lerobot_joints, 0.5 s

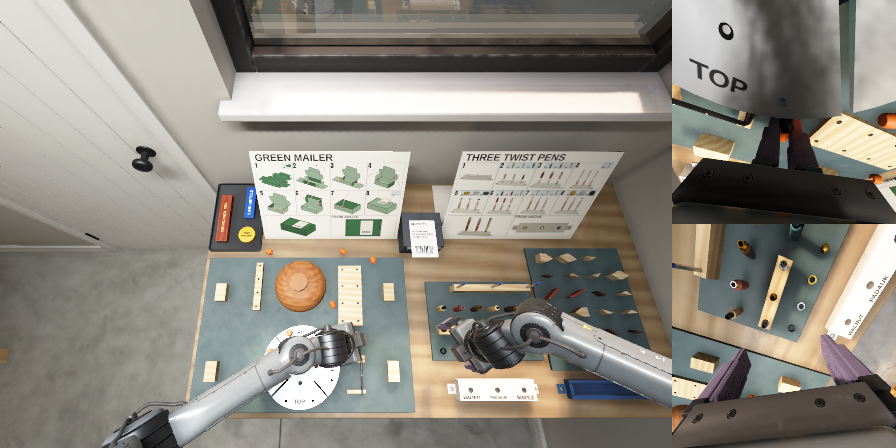R joints 20 66 -71 119 -55 -42 3, 219 -299 990, 0 0 -100, -86 -51 0, 94. L joints 1 15 -61 87 -20 -52 6, 229 -57 886, 9 -33 -94, 97 25 0, 16. Torso joints 786. Base. Head 0 69. Camera 216 0 1813, 36 0 -93, 0 -100 0
{"right_j1.pos": 19.9, "right_j2.pos": 66.2, "right_j3.pos": -70.8, "right_j4.pos": 119.1, "right_j5.pos": -54.7, "right_j6.pos": -42.2, "right_j7.pos": 3.2, "right_grip.pos": 100, "left_j1.pos": 0.7, "left_j2.pos": 15.3, "left_j3.pos": -60.6, "left_j4.pos": 86.8, "left_j5.pos": -20.3, "left_j6.pos": -52.1, "left_j7.pos": 6.0, "left_grip.pos": 17, "t1.pos": 785.8, "forward.pos": 0.0, "left.pos": 0.0, "turn_left.pos": 0.0, "pan.pos": 0.0, "tilt.pos": 68.7}

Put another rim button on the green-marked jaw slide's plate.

{"right_j1.pos": 19.9, "right_j2.pos": 66.1, "right_j3.pos": -70.8, "right_j4.pos": 119.1, "right_j5.pos": -54.8, "right_j6.pos": -42.2, "right_j7.pos": 3.2, "right_grip.pos": 100, "left_j1.pos": 1.9, "left_j2.pos": 26.2, "left_j3.pos": -65.5, "left_j4.pos": 104.4, "left_j5.pos": -20.4, "left_j6.pos": -54.2, "left_j7.pos": -0.6, "left_grip.pos": 0, "t1.pos": 785.9, "forward.pos": 0.0, "left.pos": 0.0, "turn_left.pos": 0.0, "pan.pos": 0.1, "tilt.pos": 68.7}
